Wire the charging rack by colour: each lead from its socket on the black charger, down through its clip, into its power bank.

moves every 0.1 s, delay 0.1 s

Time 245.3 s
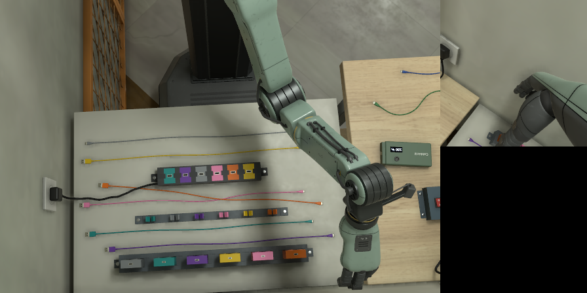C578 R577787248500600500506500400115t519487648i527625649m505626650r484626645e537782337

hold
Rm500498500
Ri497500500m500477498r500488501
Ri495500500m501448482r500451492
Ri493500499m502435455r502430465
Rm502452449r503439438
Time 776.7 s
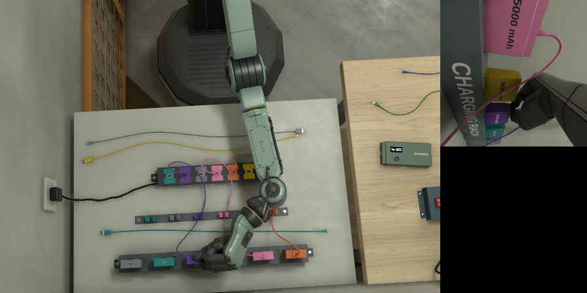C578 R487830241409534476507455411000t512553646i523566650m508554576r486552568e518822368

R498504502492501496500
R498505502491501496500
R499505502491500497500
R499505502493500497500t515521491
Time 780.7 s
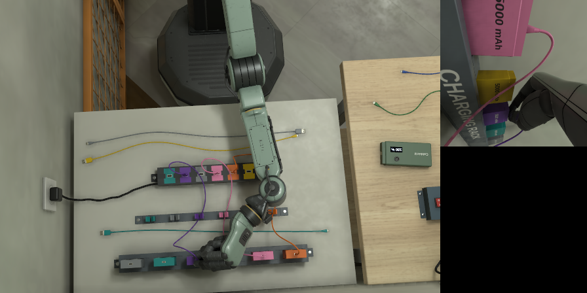C578 R487829242411540478503456410000t518550647i522567650m508554576r486552568e518822368

R500499499510500500500
R500499498510500500500
R500500498509500500500t511525489i506470486
R500500498507500500500
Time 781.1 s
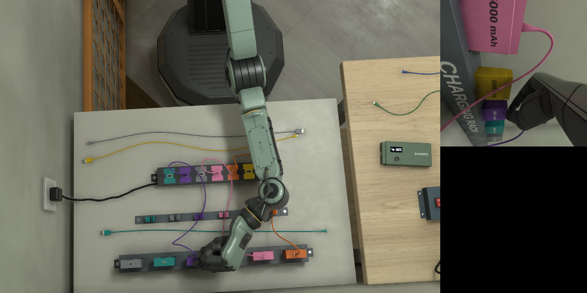C578 R487829241411542483503468405000t522549648i522567650m508554576r486552568e519818365

R500500498505500500500
R500501499
hold
Rt508526488
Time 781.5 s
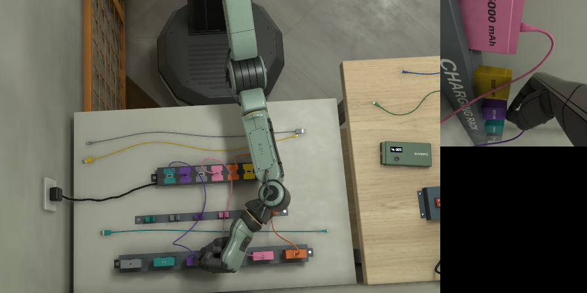C578 R487828241411542485503472404000t522549648i522566650m508554576r486552568e519816364

hold
R500501499501498500500
R500500499504497500500t507526488i506471485
R500500500506495500500
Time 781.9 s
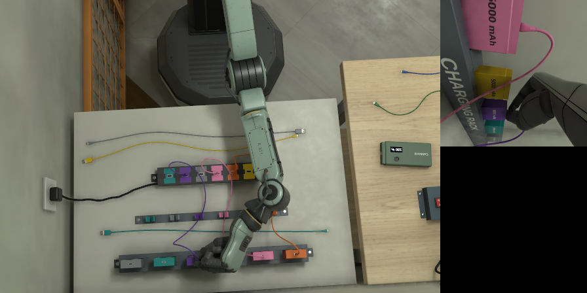C578 R487828241411543484505474403000t522548648i522566650m508554576r486552568e518817364

R499500499508494499500
R499500499509494499500t506527488
R500499499509493499500
R500499499509493499500
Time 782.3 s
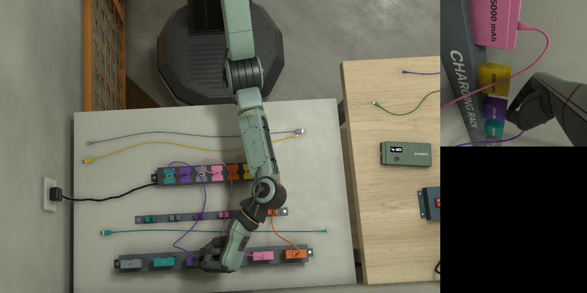C578 R487828241413546481515487402000t522548648i522565649m508554576r486552568e516818365

R499499499508494499500t505527488
R499499499508494500500
R500499499508494500500
R500499500505496499500
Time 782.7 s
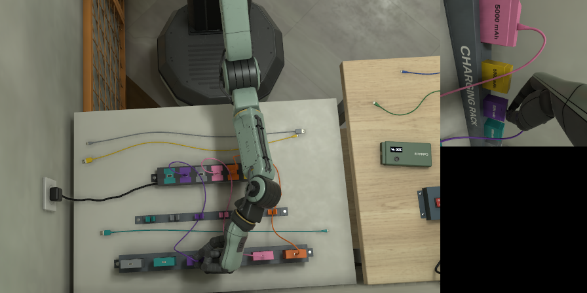C578 R487828240416549479525500403000t521548648i522566649m508554576r486552568e514817364

R499500500
Rt504527488
hold
hold
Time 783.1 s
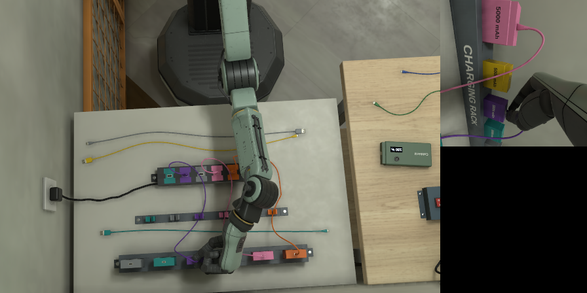C578 R487828240416550479525501403000t520548648i522566649m508554576r486552568e514817364

hold
hold
R500500500500502500500
R500500500499504500500
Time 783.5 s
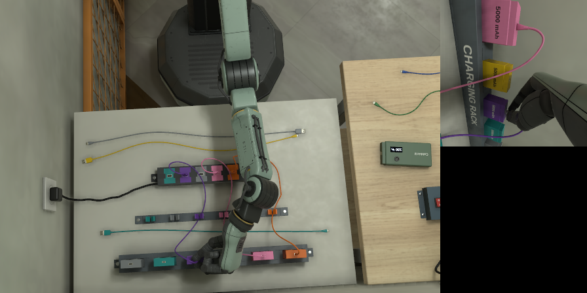C578 R486828240416550480523501403000t520548648i522565649m508554576r486552568e514816363

R501500500498505500500t504526488i506471485
R501500500497507500500
R500500500496508500500
R500500500496508500500
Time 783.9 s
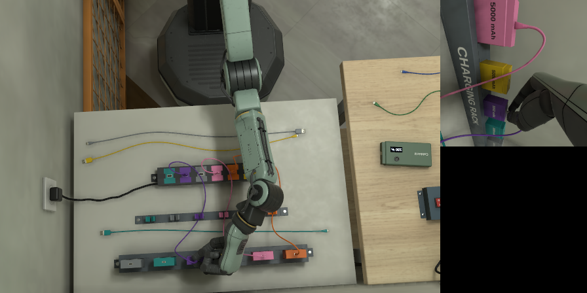C578 R486829240414549487512496401000t518548648i522565649m508554576r486552568e516813362

R500500500498507500500
R500500500499504500500
R500500500499502499500
hold
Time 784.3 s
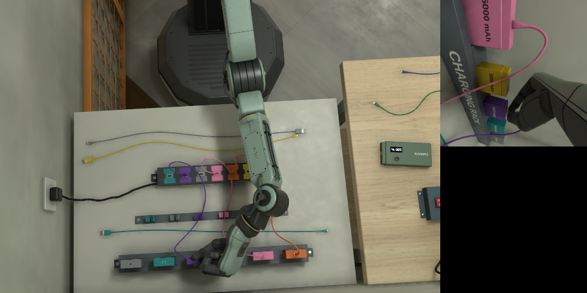C578 R486829241413549491507494400000t518548648i522565649m508554576r486552568e517810360

R500499500500500500500
hold
Rt505524490i505474487
Rt504521492i504477489
Rt504518494i504479491
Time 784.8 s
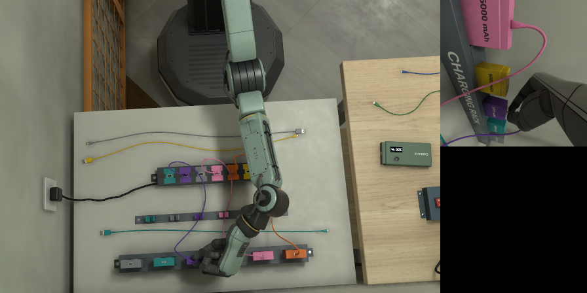C578 R486828241413549491507494400000t518548648i523565649m508554576r486552568e517810360

Rt503516495i502481492
Rt504515495i501483493
Rt504515495i503484493
Rt504514495i503485494
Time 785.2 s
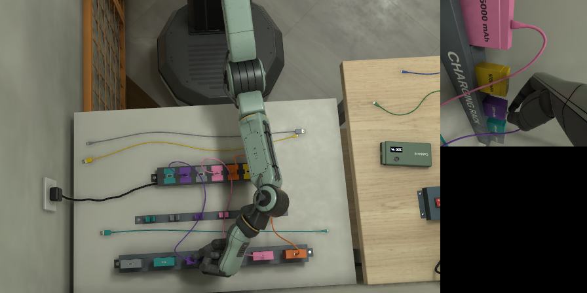C578 R486828241413549491507494400000t517547648i522565649m508554576r486552568e517810360

hold
Rt504513496i503486494
R501500500498500500500i502486494
R501501500496501500500
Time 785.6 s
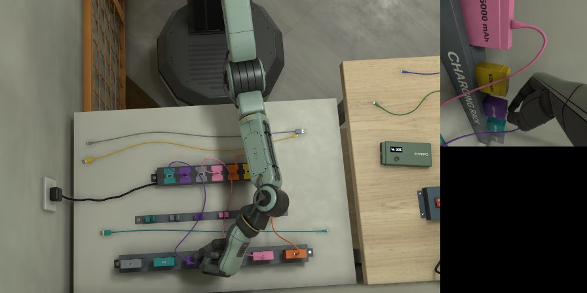C578 R486828241414549491506492401000t518547648i524565649m508554576r486552568e517811360

R501501500494502499500
R501500500492502499500i501487495
R501500501492502499500
R500501501492503499500
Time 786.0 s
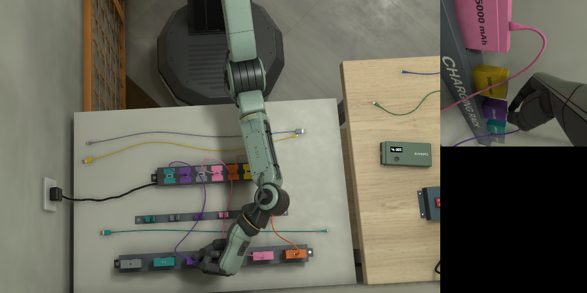C578 R487829241414550488503482402000t517547648i522565649m508554576r486552568e518813362

R500501500493502500500
R501501500495501500500
hold
R500500500
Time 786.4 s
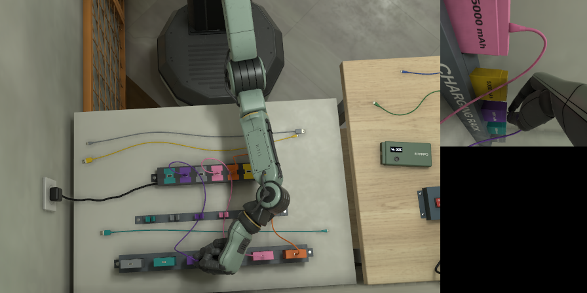C578 R487829240414549486501474403000t517547648i522565649m508554576r486552568e518815363

hold
hold
R500500499500505500500
R499500498500509500500t502513495
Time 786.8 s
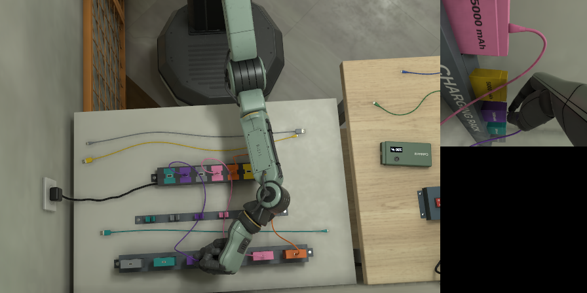C578 R487829241414549489498474403000t517547648i522565649m508554576r486552568e519812361

R500500498500506500500
R500501500
hold
R500501500
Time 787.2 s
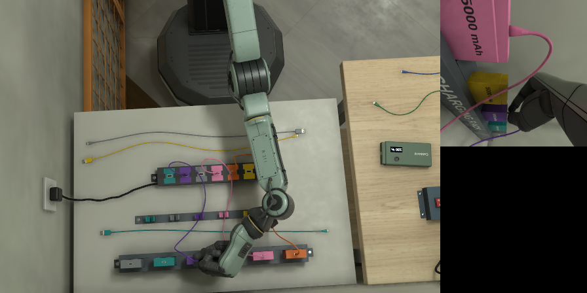C578 R487829240413549493493474404000t516547648i522565649m508554576r486552568e520808359

hold
R500501500
hold
hold
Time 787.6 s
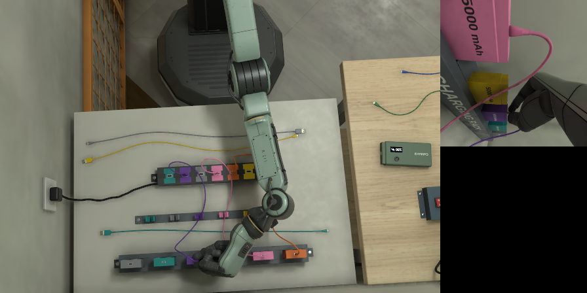C578 R487829240413549493493474404000t516547648i522565649m508554576r486552568e520808359

R500501501497501500500
R500502501495501500500
R500502501495500500500
R500503501495500499500
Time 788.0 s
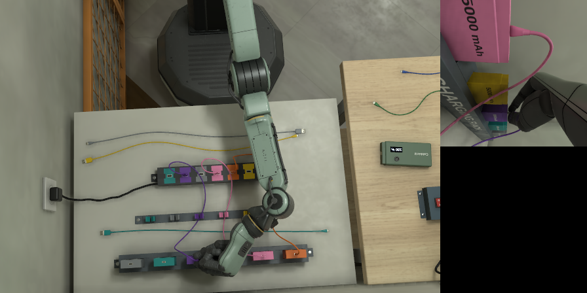C578 R487829241413549492492469405000t516547647i522565649m508554576r486552568e520810360

hold
hold
R499501499
R499500500t505512496
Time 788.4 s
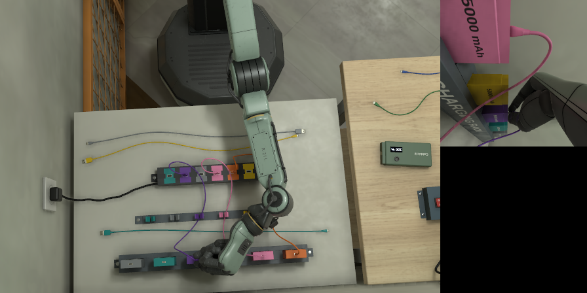C578 R487829241413549490492466406000t515548647i522565649m508554576r486552568e520811361

R499500500
R500499499
hold
hold
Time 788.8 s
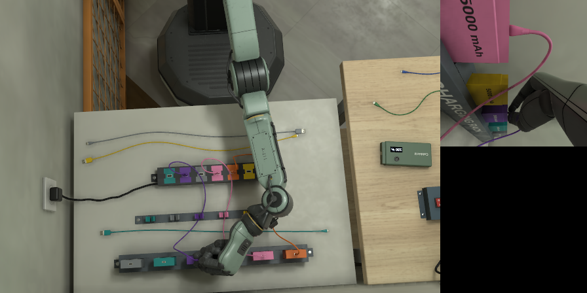C578 R487829240413549490492466406000t516547648i522565649m508554576r486552568e520810360

hold
R499501500
R499503500
hold
